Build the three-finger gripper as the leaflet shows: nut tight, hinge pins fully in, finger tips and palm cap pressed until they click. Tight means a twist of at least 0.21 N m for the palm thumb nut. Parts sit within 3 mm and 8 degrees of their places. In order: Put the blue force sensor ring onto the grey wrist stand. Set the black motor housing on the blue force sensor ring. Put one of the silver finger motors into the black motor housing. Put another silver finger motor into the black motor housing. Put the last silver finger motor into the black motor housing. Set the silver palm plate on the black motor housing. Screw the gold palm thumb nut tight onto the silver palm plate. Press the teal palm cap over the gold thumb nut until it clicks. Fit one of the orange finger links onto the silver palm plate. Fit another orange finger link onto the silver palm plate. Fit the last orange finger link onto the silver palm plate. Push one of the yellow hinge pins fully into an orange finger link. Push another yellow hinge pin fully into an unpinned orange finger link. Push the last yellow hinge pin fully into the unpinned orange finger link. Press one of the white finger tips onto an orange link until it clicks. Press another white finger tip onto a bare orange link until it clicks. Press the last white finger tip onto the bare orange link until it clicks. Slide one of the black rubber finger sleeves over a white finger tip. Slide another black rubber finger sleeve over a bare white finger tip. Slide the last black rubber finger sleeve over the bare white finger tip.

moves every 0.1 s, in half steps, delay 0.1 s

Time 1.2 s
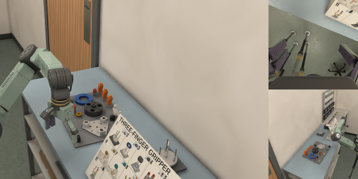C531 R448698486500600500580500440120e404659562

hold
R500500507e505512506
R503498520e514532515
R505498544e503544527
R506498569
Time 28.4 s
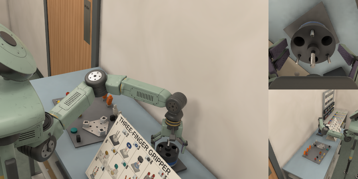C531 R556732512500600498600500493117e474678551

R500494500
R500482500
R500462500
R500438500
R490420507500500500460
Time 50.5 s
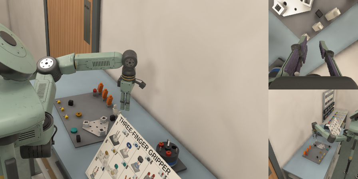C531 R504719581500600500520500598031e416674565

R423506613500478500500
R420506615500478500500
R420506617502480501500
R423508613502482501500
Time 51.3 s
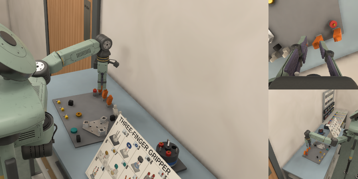C531 R471722628501600499493501600031e408680566

R456526567
R473536544
R488536522
R498526508502500501500
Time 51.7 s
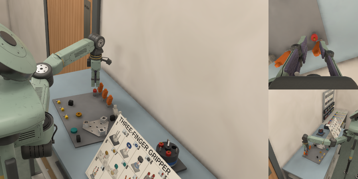C531 R464728639500600500490501599031e411684567

R502514501
hold
hold
hold
R500508500
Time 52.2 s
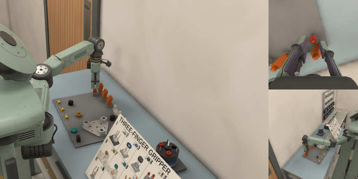C531 R464730639500600500489500599031e410684568

R500518500
R500532500
R500536500
R500532500
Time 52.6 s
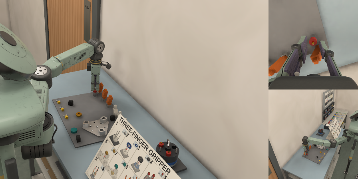C531 R464736639500600500489500599031e409687568

R501520498
R501508498
R500502500
hold
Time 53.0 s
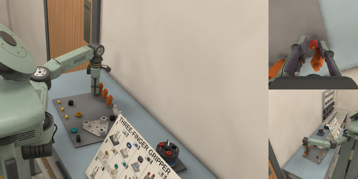C531 R464738639500600500489500599031e408688568

R502500501500500500478
hold
R500502500
hold
hold
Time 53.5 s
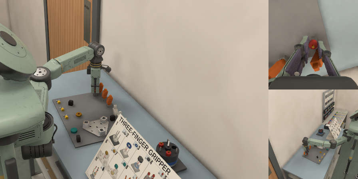C531 R464738639500600500489500599021e408688568

hold
hold
hold
R500488500
R500474494
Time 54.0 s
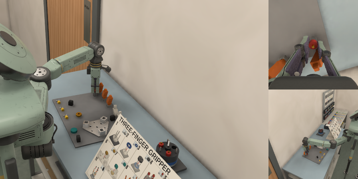C531 R464738639500600500489500599020e408688568

R499452475500498500500
R497440449
R507446417500496500500
R523460388498494499500
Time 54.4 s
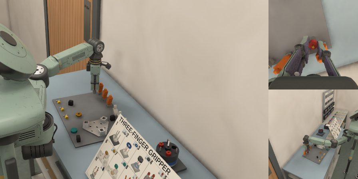C531 R464728631500600501488499599020e401682565

R539472374498492501500
R553480378498492501500
R568482382498490499500
R577482387496490499500
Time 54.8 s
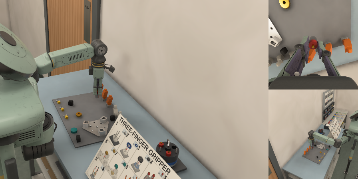C531 R473723606499600502483498598020e396676561

R584480386498490499500
R587482389498490499500
R589482396498490499500
R595482398499490498500e573496514
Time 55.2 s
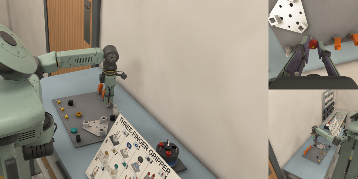C531 R490719583500600501475499597020e405670561

R596482400501490498500e581502514
R595482404498490499500
R597480405498490499500e595486502
R599482405501490498500e603502502
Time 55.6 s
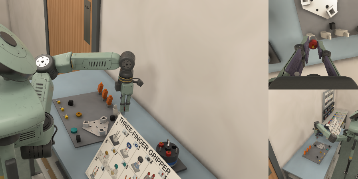C531 R510715562500600500468499595020e424668563

R600482408501490498500e610500493
R602482410501490498500
R604480409501490498500
R604482411501492498500
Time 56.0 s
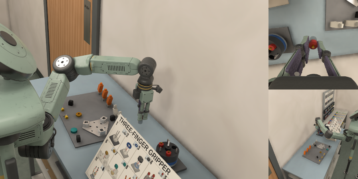C531 R532711543500600501461499592020e448666559

R603482414501492498500e614508457
R602484416501492498500e615520453
R591496426501494498500
R580508435501496498500
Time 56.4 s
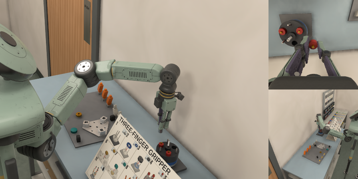C531 R553708525500600501456499590020e471668549

R556528455
R534542476499498498500
R514540494
R502528499
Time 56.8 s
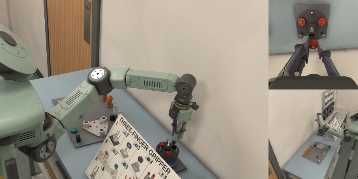C531 R563714516500600501454499589020e479672544

hold
R499504502
R499500502
hold
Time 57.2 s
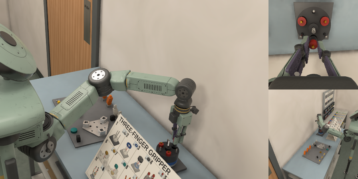C531 R563717516501600500454500589020e479672545

hold
R500504500
R499508502
R501510502
R502510501
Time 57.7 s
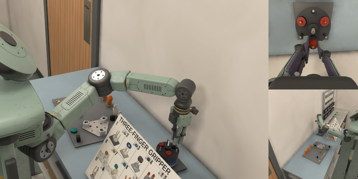C531 R563718516501600501454500589020e479673545

R500516500
R500520500
R500524500
R500524500
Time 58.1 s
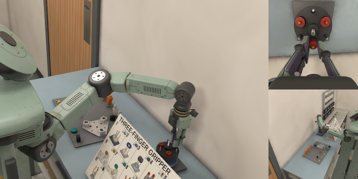C531 R563722516501600500454500589020e479675546

R500522500
R500516500
hold
hold
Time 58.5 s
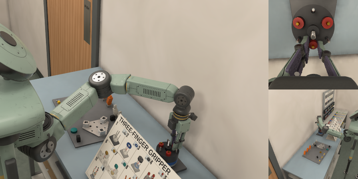C531 R563725516501600500454500589020e479676547

R500502500500500500510
R500502500500500500508
hold
hold
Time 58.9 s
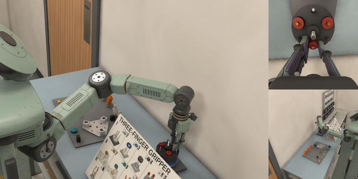C531 R564726516501600500454500589028e479676547

R500498500
R500488500
R498474501
R493450504
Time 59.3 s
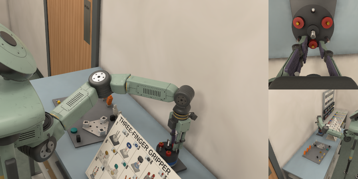C531 R563723516501600500454500589028e479675547

R483432508500500500509
R457430519
R429442532
R403466544
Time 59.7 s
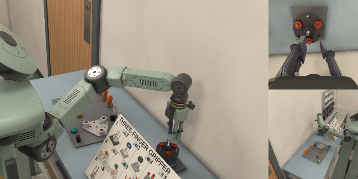C531 R555710520501600501454500589038e471668549

R389492548
R384514553
R384526553
R384534553
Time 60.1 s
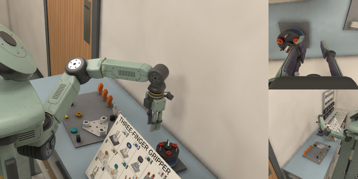C531 R531711531502600501454500589038e447668560

R384536551499502504500e386534535
R384538553
R384538553
R387536549
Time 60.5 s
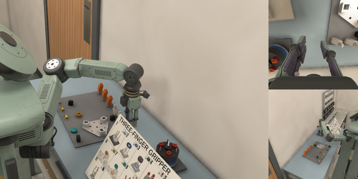C531 R507718542501600501455500589038e421675566

R389538548
R401538543
R415542538e405524482
R441544527e429502478
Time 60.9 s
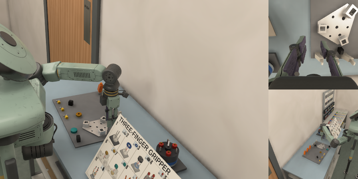C531 R486726551501600500455500589038e398683564

R463546515e457500484
R484536506
R495524503
R499512502
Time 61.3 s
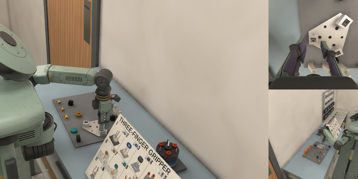C531 R481734553500600500455500589038e392684562

R500504500
hold
hold
R500508500
R500520500
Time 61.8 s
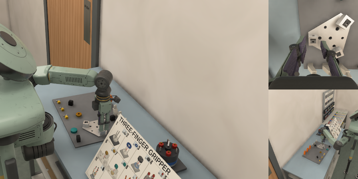C531 R481735553500600500455500589038e392684562

R500532500
R502538501
R502530501
R500520500
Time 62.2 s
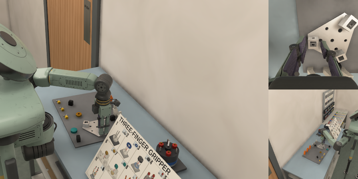C531 R481741553500600500455500589038e392687563

hold
R500504500
hold
R500500500500500500477
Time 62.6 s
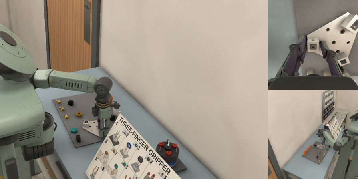C531 R481743553500600500455500589038e392688563

R500500500
hold
R500502500
hold
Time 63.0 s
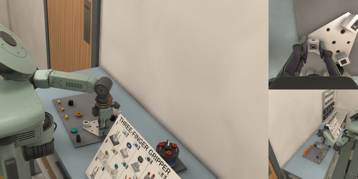C531 R481743553500600500455500589027e392688563

hold
hold
hold
R500490500
R503474497
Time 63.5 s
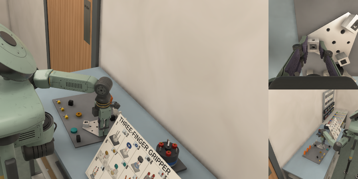C531 R481743553500600500455500589026e392688563

R510448493
R524428482500502500500
R549418466502508501500
R573424448501514502500
